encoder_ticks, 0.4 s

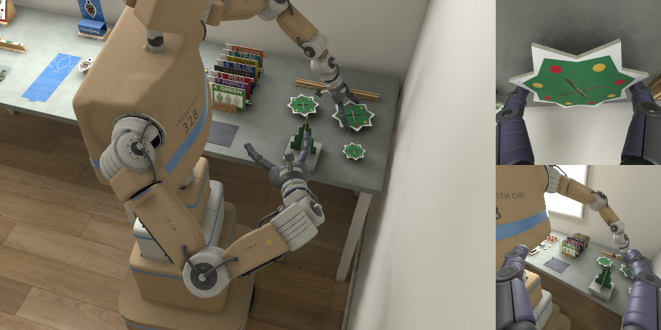R joints 54 37 -34 95 -75 48 130, 329 -88 390, -36 93 -7, 93 36 5, 126, tips 0 -74 146, 0 74 147. L joints 73 48 -113 68 -19 -6 12, 545 415 30, 54 -9 -84, 17 99 0, 126, tips 0 75 146, 0 -74 147. Torso joints 514. Base. Camera 400 -906 1293, -11 63 -77, 98 17 0
2668,2473,1661,3131,1198,2598,3527,126,0,-74,146,0,74,147,2881,2596,757,2823,1831,1979,2186,126,0,75,146,0,-74,147,514,0,0,2048

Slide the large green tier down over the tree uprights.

2667,2473,1659,3130,1198,2599,3525,126,0,-74,146,0,74,147,2885,2590,744,2817,1840,1982,2194,119,0,66,146,0,-65,147,515,0,0,2048
